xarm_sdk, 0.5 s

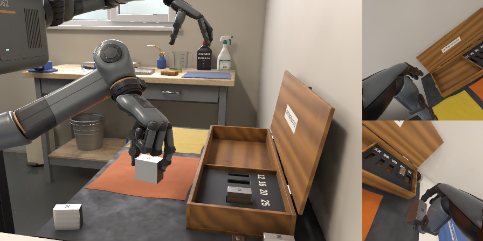R 527 -258 117, -7 -20 -98, 88 -47 3, 28, tips 15 15 124, 26 74 125, 6 45 63, -14 42 57. L 563 223 337, 0 0 -100, -100 0 0, 96, tips 17 13 122, 29 -106 123, 6 -107 125, -18 -107 121. Base. Camera 652 -824 368, -10 96 -27, 99 11 1
right.set_servo_cartesian([526.7, -258.3, 116.8, 178.0, 12.1, 61.7])
right.set_gripper_position(245)
right.move_thumb(15.4, 15.4, 123.6)
right.move_index(26.0, 74.4, 124.9)
right.move_middle(5.6, 44.6, 63.4)
right.move_ring(-13.5, 42.3, 56.5)
left.set_servo_cartesian([563.4, 223.0, 337.1, 180.0, 0.0, -89.9])
left.set_gripper_position(850)
left.move_thumb(16.9, 12.7, 121.9)
left.move_index(29.1, -106.0, 123.5)
left.move_middle(5.6, -106.9, 124.6)
left.move_ring(-18.0, -107.0, 121.0)
base.move(0.0, 0.0, 0.0)

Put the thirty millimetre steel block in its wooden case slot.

right.set_servo_cartesian([646.6, -264.5, 118.6, 177.3, 11.7, 70.7])
right.set_gripper_position(111)
right.move_thumb(20.5, 44.3, 117.4)
right.move_index(23.2, 46.9, 116.7)
right.move_middle(5.6, 44.6, 63.2)
right.move_ring(-13.3, 41.6, 56.9)
left.set_servo_cartesian([563.1, 223.3, 337.1, 179.9, 0.0, -89.9])
